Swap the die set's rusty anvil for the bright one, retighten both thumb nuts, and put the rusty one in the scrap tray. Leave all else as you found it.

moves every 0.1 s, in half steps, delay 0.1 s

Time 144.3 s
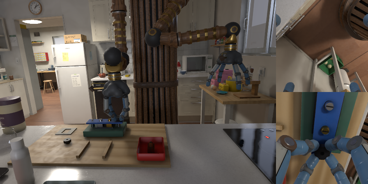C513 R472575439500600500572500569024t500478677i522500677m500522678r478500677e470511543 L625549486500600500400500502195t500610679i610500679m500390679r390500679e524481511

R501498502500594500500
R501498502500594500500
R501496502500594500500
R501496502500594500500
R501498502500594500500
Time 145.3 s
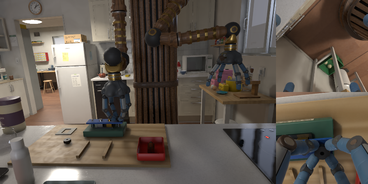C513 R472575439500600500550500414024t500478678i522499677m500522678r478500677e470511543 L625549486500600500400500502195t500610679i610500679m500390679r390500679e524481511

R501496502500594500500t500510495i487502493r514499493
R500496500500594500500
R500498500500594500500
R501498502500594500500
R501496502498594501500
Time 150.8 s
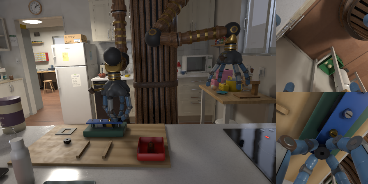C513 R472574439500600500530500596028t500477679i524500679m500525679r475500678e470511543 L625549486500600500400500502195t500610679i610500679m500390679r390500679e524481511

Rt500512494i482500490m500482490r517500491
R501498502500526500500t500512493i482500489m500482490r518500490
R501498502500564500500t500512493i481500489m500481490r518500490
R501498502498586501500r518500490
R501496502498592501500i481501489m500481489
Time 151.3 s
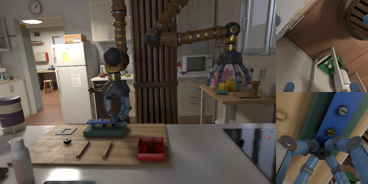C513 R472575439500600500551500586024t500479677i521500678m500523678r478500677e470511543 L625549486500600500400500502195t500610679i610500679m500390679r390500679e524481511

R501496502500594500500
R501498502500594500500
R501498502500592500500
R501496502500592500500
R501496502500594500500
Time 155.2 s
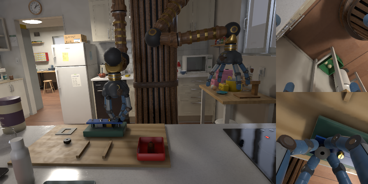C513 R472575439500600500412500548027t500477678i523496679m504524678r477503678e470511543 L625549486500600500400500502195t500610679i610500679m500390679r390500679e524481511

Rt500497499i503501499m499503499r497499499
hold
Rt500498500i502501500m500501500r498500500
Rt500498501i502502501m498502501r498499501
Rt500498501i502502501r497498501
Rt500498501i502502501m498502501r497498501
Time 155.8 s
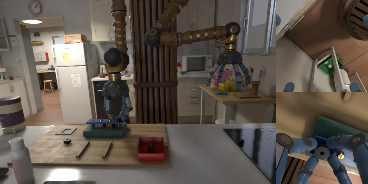C513 R472575439500600500413500549035t500473678i527498678m502527677r474502677e470511543 L625549486500600500400500502195t500610679i610500679m500390679r390500679e524481511

R501496502r498499501
R497484500500494500500t500499501m499501501
R492466499500486500500t500498501i502501501m499502501r498500501
R473466491500468500500t500497500i503501500m499503500r497500500
R448478480500444500500r497500500
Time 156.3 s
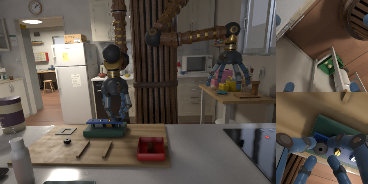C513 R471570438500600500409500541040t500470679i529500679m500530679r470500679e470511542 L625549486500600500400500502195t500610679i610500679m500390679r390500679e524481511

R433490474500428500500i502500500m500502500
R432496473500424500500
R430498474500424500500
R430498474498424501500
R430498474498424501500
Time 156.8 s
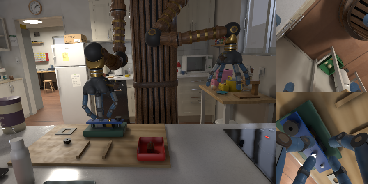C513 R452569431501600501403501474044t500468678i531500679m500532679r468500678e468510534 L625549486500600500400500502195t500610679i610500679m500390679r390500679e524481511

R430498474498422501500
R429496472498422501500
R429498475501422502500
R429498472500420503500
R429504472498420501500
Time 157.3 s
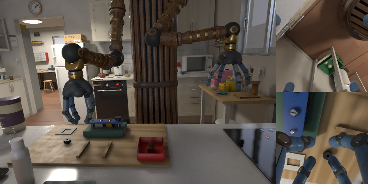C513 R432569423501600501447501415044t500468678i531500679m500532679r468500678e463508523 L625549486500600500400500502195t500610679i610500679m500390679r390500679e524481511

R433518474498420501500
R444532481498422501500
R466542489498430501500
R486540496498446501500
R498524501498472501500
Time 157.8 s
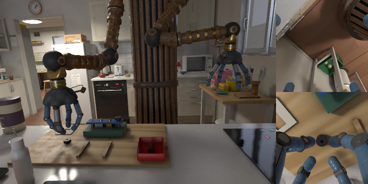C513 R418577417501600501515501401044t500468678i531500679m500532679r468500678e455504514 L624549486500600500400500502195t500610679i610500679m500390679r390500679e524481511

hold
hold
hold
R501498502
hold
R501508502
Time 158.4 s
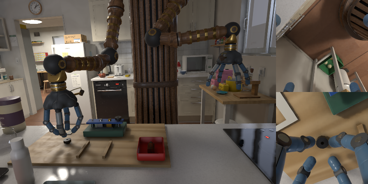C513 R417579417500600500522500402044t500468678i531500679m500532679r468500678e455504514 L625549486500600500400500502195t500610679i610500679m500390679r390500679e524481511

R503524500
R503534500
R503536500i499500500
R503530503t500506500i495500500m500494500r506500500
R503520503t500510500m500490500r510500500
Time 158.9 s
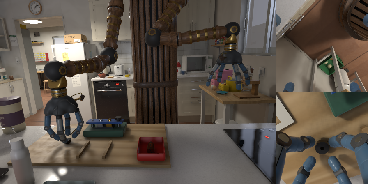C513 R417586417500600500522500402044t500468678i531500679m500532679r468500678e455503513 L624549486500600500400500502195t500610679i610500679m500390679r390500679e524481511

R501510502t500504500i495500500m500495500
Rt500504500i495500500m500495500r505500500
Rt500501500i499500500m500499500r501500500
Rt500505498i494500497m500493497r506500497
Rt500508496i489500494m500488494r511500494
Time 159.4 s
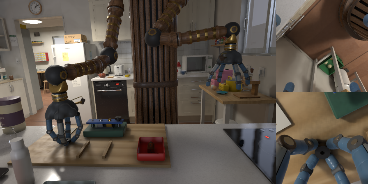C513 R417590417500600500522500402029t500476679i525500679m500524679r477500679e454503513 L624549486500600500400500502195t500610679i610500679m500390679r390500679e524481511

Rt500508496i488500494m500488494r511500494
Ri490500495
R504496502r509499496
hold
hold
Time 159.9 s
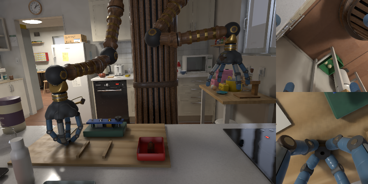C513 R418590417500600500522500402025t500477678i524500678m500522678r479500678e455503513 L624549486500600500400500502195t500610679i610500679m500390679r390500679e524481511

R503480503500490500500
R503462503500476500500
R504448505500450500500i490501495r510499495
R506440508500426500500t500509495i488501494m499487493r511499494
R510438512501414502500t500510495i486501493m499485492r513499493
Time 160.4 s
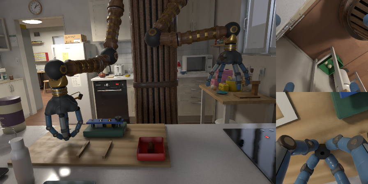C513 R418583417500600500542500409025t500477678i524500678m500522678r479500678e455504515 L624549486500600500400500502195t500610679i610500679m500390679r390500679e524481511

R518442519501410502500t500511494i485501492r514499492
R525452528500410500500m500485492
R534464537502410499500
R542480546502410499500
R544492549500410500500
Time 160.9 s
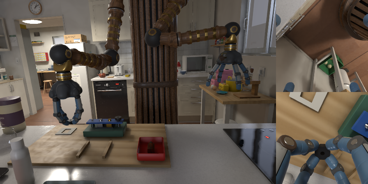C513 R423569423500600499596500471025t500478678i523500678m500522678r479500677e456507522 L624549486500600500400500502195t500610679i610500679m500390679r390500679e524481511

R544498549501412502500
R544500549503412500500
R544502549502410499500
R543506547500414500500
R533512538500430500500
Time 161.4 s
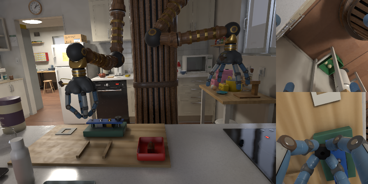C513 R435568436500600500585500553025t500478678i523500678m500522678r479500677e463510536 L625549486500600500400500502195t500610679i610500679m500390679r390500679e524481511

R523516525502448499500
R513510513502472499500
R504504505i486500493
Rt500508496i489500494m499487493r510499495
Rt500507497i491501496m499490495r507499497
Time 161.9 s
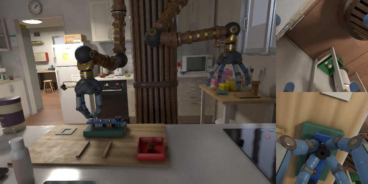C513 R440571441500600500556500583025t500478678i523500678m500522678r479500677e467511542 L625549486500600500400500502195t500610679i610500679m500390679r390500679e524481511

hold
R501498502r508499496
R503502500m500490495
R503506500
R501506502
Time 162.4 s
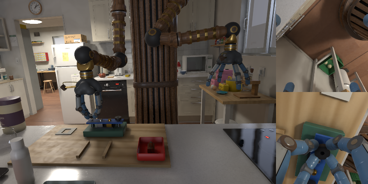C513 R440572441501600500557500582025t500477678i524500678m500522678r478500678e467511542 L625549486500600500400500502195t500610679i610500679m500390679r390500679e524481511

R501506502
R501508502
hold
hold
Rt500507496i491500496
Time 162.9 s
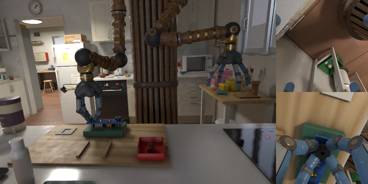C513 R440574441501600500557500582025t500478678i524500678m500523678r479500678e467511542 L625549486500600500400500502195t500610679i610500679m500390679r390500679e524481511

Rr508500496
R501498502498506501500
R501498502498538501500
R501498502500574500500
R501498502500592500500t500508496i489501495m499487494r510498495
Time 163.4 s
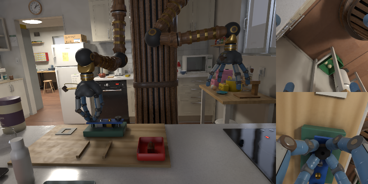C513 R440574441500600499572500569025t500478678i524500678m501523678r479501678e467511542 L625549486500600500400500502195t500610679i610500679m500390679r390500679e524481511

R501498502500594500500t500509495i488501493m499485492r511498494
R501498502500594500500t500511494i486501492m499484491r513498493
R501498502500594500500i486501493r513499493
R503498503500594500500
R503498503500594500500
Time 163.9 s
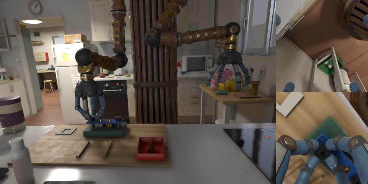C513 R440574441500600500599500486024t500478678i523500677m501522678r479501677e467511542 L625549486500600500400500502195t500610679i610500679m500390679r390500679e524481511

R503498503500594500500
R504498502500594500500
R504498502500594500500
R503498500499594498500
R503498500499594498500
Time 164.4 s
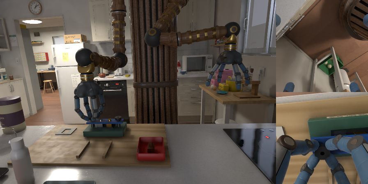C513 R440574441499600500551500414024t500478678i523500677m500522677r479501677e467511542 L624549486500600500400500502195t500610679i610500679m500390679r390500679e524481511

R503498500500594500500
R503498500500594500500
R503498500500592500500
R503498500500592500500
R503498500499594498500i487502493m499485492r513498493
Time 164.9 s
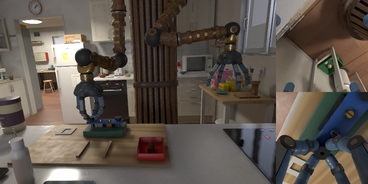C513 R440574441500600501464501407024t500478678i523500677m500522677r479501677e467511541 L624549486500600500400500502195t500610679i610500679m500390679r390500679e524481511

R503498500497594500500
R504498499498594501500
R503498497500594500500
R502498499500594500500
R502498499498594501500
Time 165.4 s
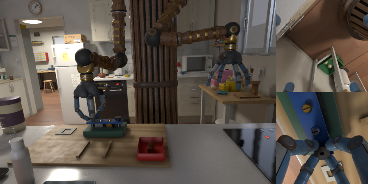C513 R440574441500600501405501470024t500478678i523500677m500522677r478500677e467511541 L625549486500600500400500502195t500610679i610500679m500390679r390500679e524481511

R502498499498594501500
R502498499498594501500i488501494
R502498499498594501500
R502498499498594501500
R500498500499594498500
